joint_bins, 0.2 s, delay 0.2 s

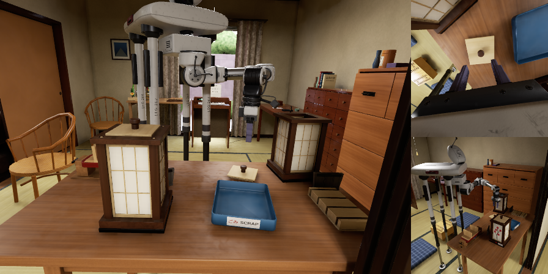R joints -74 93 91 130 88 88 78, 600 61 163, 0 1 -100, 72 -69 -1, 51. Torso joints 684. Base. Camera 1209 -497 386, -83 49 -27, 50 86 3

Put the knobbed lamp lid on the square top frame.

130 121 145 126 145 120 133 119 128 128 128 128
